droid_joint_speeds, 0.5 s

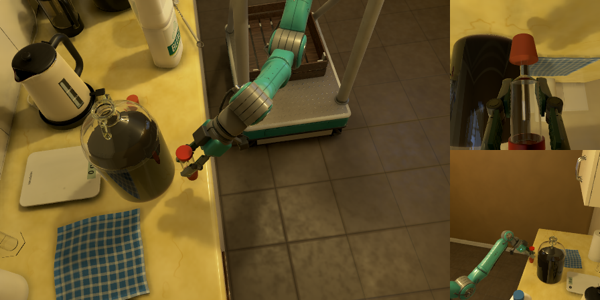R joints 26 48 75 -35 -88 40, 980 -487 1016, 17 -72 -67, 97 23 0, 30. Camera 1387 -381 1771, -50 -1 -87, 12 99 -7

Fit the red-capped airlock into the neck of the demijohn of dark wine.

[0.01, 0.30, 0.04, 0.03, -0.25, -0.23, 0.99]
